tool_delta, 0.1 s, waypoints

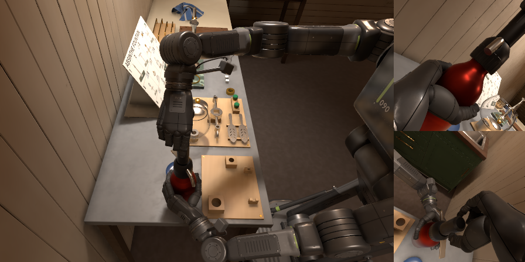R -13 467 380, 0 100 0, -5 0 -100, 21, tips 15 22 124, 15 72 126, 6 44 74, -10 40 66, -21 39 59. L -13 649 401, 4 1 100, 97 22 -4, 53, tips 31 -12 122, 22 -85 124, 4 -75 128, -12 -78 122, -27 -90 109. Base. Camera 762, 3 74 67, 100 -4 0

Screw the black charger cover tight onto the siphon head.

R498499501500500501499t500502501i500496500m500500499r500500499l500500500 L487507500500500497486t490454487i498525497m501524492r500505499l500502501 B500500500
